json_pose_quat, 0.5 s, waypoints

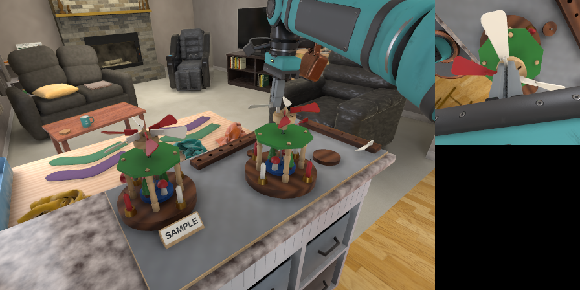R 532 -298 1125, 4 6 -100, 85 -53 0, 3. Camera 177 256 1350, 64 -60 -48, -70 -71 -5
{"arm": {"position": [0.532, -0.298, 1.125], "rotation": [0.016, -0.874, -0.485, -0.032], "gripper": 0.003}}

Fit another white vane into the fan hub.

{"arm": {"position": [0.530, -0.298, 1.113], "rotation": [0.022, -0.866, -0.499, -0.039], "gripper": 0.000}}
